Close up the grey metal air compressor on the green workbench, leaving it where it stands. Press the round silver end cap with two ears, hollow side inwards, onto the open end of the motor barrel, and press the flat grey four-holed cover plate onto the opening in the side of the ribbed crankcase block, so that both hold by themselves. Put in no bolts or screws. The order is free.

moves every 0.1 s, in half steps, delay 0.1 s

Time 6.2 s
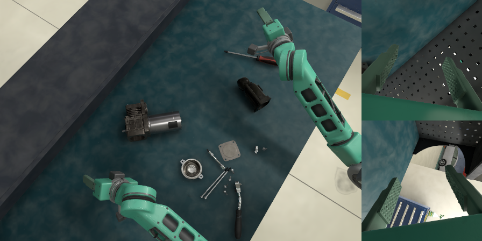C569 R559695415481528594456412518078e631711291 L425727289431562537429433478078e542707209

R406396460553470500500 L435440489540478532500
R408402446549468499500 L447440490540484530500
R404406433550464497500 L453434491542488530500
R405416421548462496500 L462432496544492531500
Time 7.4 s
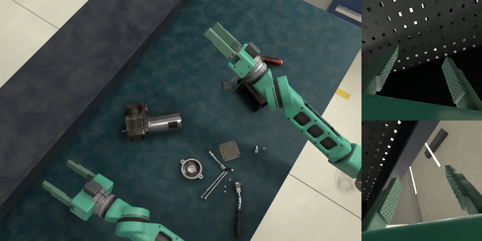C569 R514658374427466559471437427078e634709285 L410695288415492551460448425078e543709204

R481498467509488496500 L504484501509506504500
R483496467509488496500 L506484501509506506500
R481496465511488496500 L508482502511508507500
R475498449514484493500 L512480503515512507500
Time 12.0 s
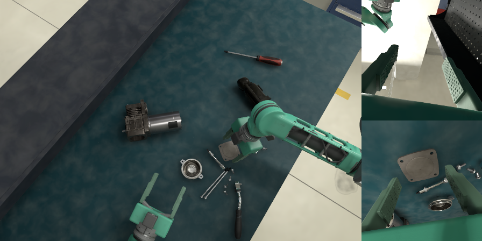C569 R535755318468594489532500405078e639693282 L488712286544480588410495544078e547706197

R496512499
hold
hold
hold
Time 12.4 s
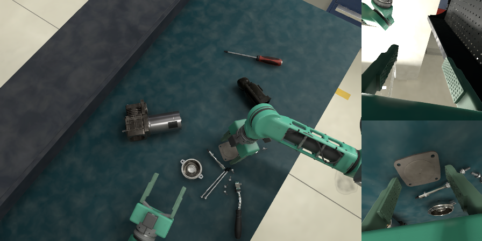C569 R535757318468594489532500405078e639694282 L488712286544480588410495544078e546706197

hold
R502500500
R502502502
R500504502
R500504502
R500504502
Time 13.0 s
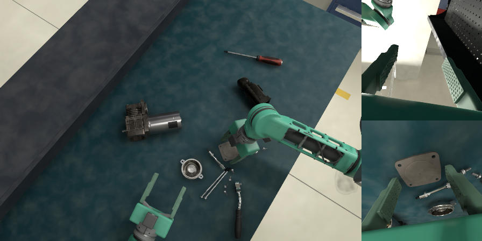C569 R535758318468594489532500405078e639694282 L488712286544480588410495544078e546706197

R500504500
R500506500
R500500500
hold
hold
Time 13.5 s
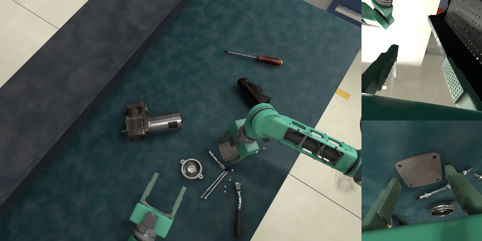C569 R535758318468594489532500405078e639694282 L488712286544480588410495544078e546706197

hold
hold
hold
R500502500
R500504500500500500476
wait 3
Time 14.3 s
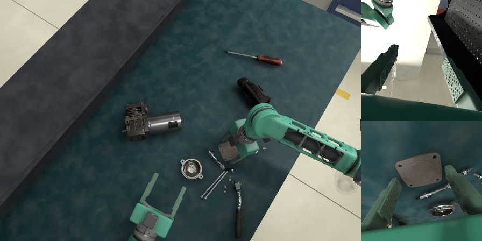C569 R535758318468594489532500405071e639694282 L488712286544480588410495544078e546706197

hold
hold
hold
hold
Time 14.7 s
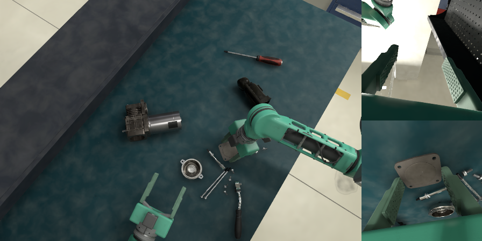C569 R535759318468594489532500405065e639694282 L488712286544480588410495544078e546706197

hold
hold
hold
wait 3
R500486500 L502500502
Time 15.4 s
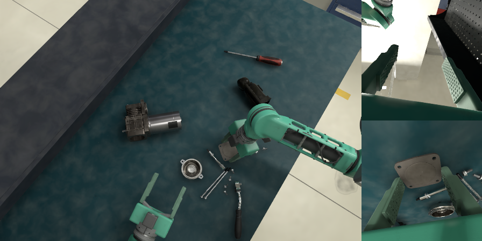C569 R535759318468594489532500405064e639694282 L488712286544480588410495544078e546706197

R500470500 L503498507
R496452499496502501500 L506496512
R488444497489506502500 L507496514
R475438494479514501500 L509496516
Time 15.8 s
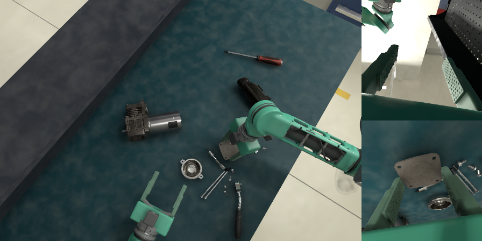C569 R534750318467593487530497405064e638692282 L489711288544480588410495544078e547706197

R463438490471520502500 L508496518
R454438486464524504500 L508496518
R449438482460526505500 L508496518
R446438484458526505500e462496524 L509496516e502498502
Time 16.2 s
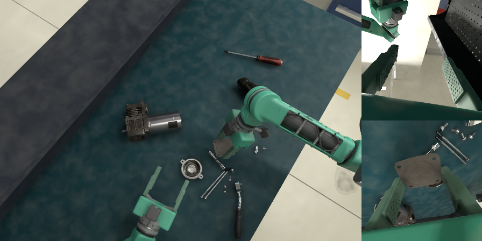C569 R525737315461588471514475404064e631689287 L491710292544480588410495544078e548706197

R446438486458526505500 L509496516e503500503
R446438486458526505500 L508496518
R446438486458528505500 L508494518
R445438488458528505500 L508496518
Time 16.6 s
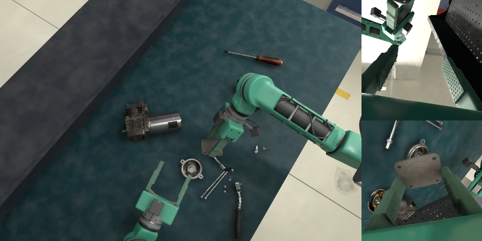C569 R514725312452575455498448415064e624687291 L492709295544480588410495544078e548706198

R445436488458528505500 L509496516
R447436488460526505500 L509496516
R449438491462526506500 L509496516
R455448492466522505500 L507496514
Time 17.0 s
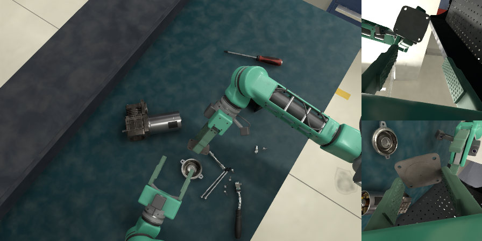C569 R503712310440559446486425435064e620685294 L494709299544480588410495544078e548706199

R462458494470520504500 L506496512
R472470496479514503500 L504498509
R482478496487510503500 L505500505
R490488498 L502500502
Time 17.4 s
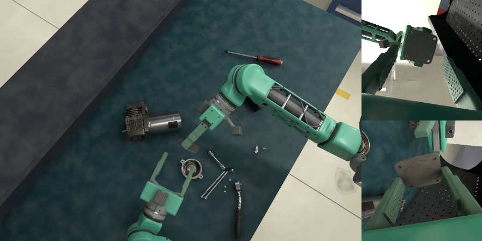C569 R497705309433548444481416450064e619684295 L495708301544480588410495544078e549706199

R498496500498502500500
R500500500
hold
R500500500
L503498505
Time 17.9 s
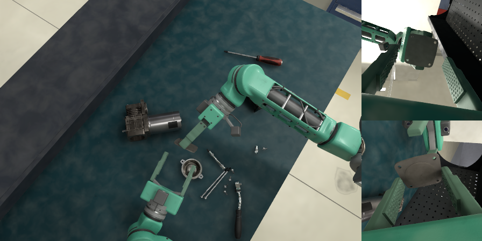C569 R496704309432548444480415451064e619684295 L495708301544480588410495544078e549706199

L506496512
L510494521
L514492530500500498500
L515492534
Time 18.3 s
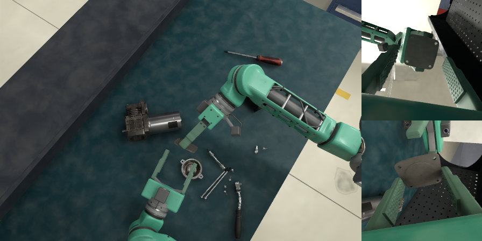C569 R496704309432548444480415451064e619684295 L496707304544480588410495544078e549706200

L513494532498500498500
L511494525
L509494516
L506496510
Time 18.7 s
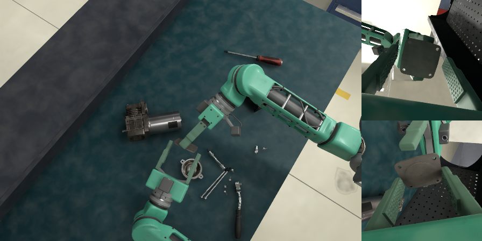C569 R496704309432548444480415451064e619684295 L499706310543479588410497544078e549705201

hold
L500500502
hold
hold
hold
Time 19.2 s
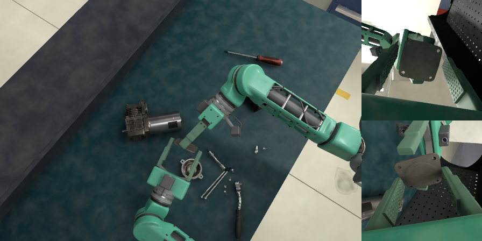C569 R496704309432548444480415451064e619684295 L499706311543479588410497544078e549705201

L500502498500500500476
hold
hold
hold
hold
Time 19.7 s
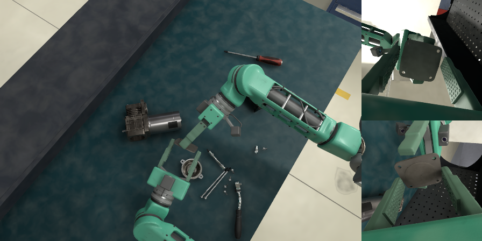C569 R496704309433548444481415451064e619684295 L499706310543479588410497543066e549705201

hold
hold
hold
hold
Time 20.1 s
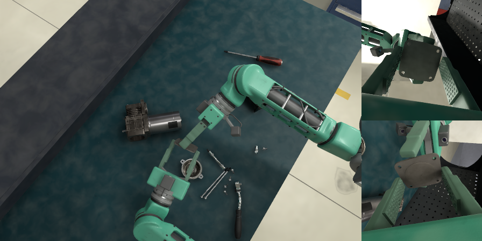C569 R496704309433548444481415451064e619684295 L499706310543479588410497543065e549705201

hold
R500500500500500500517
hold
hold
hold
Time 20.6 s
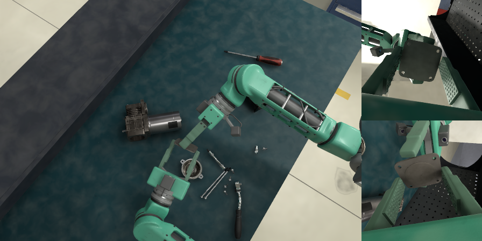C569 R496704309433548444481415451064e619684295 L499706310543479588410497543064e549705201

hold
hold
hold
hold
